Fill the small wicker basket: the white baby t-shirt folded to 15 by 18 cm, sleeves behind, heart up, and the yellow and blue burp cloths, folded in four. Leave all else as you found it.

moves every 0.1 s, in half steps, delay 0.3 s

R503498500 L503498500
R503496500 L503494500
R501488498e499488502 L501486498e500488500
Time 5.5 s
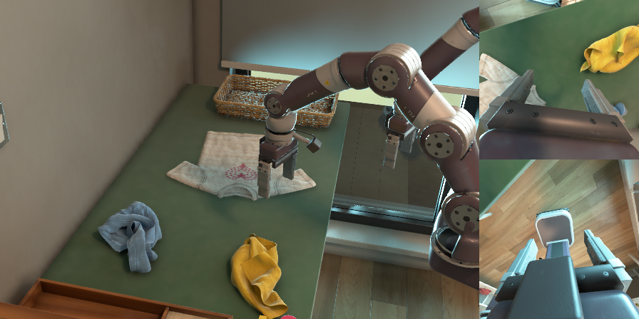C532 R608714590501600500561500579094e653606575 L525710551500600500440500420094e576619519

R501474498e497476500 L501474498e499476502
R501462498e497464500 L501462498e499464502
R503454500e500458500 L503454500e500458500
R503446500e506454499 L502446501e503454500
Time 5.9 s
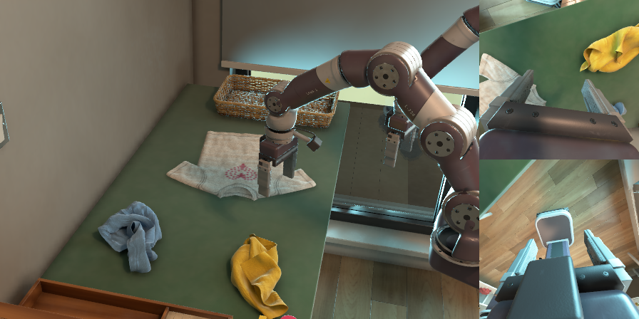C532 R608712590501600500561500579094e654605575 L525708551500600500440500420094e576618519

R503448500e504456498 L502446501e503456500
R502454501e500458500 L503452500e500458500
R500458500e497458500 L501458498e500458500
R501458498e497458500 L501458498e499458502
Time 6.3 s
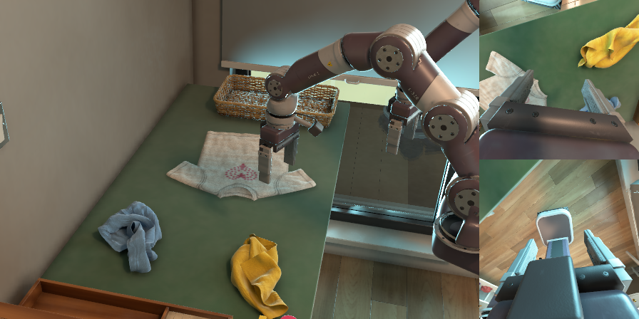C532 R608703590501600500561500579094e654596574 L525700551500600500440500420094e576609519

R501456498e500458500 L501456498e499458502
R503456500e500458500 L503454500e500458500
R503460500e497458500 L503458500e499460502
R503460500e497458500 L503460500e499460502
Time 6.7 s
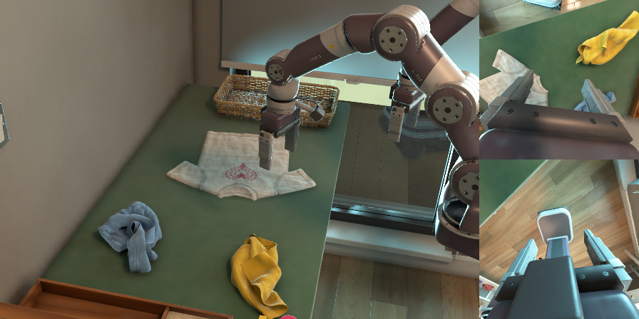C532 R608692590501600500561500579094e654587574 L525689551500600500440500420094e576600518

R503456500e500458500 L500456500e499460502
R503456500e500458500 L501456498e500460500
R501458498e500460500 L503458500e500460500
R501460498e497462500 L503460500e499460502
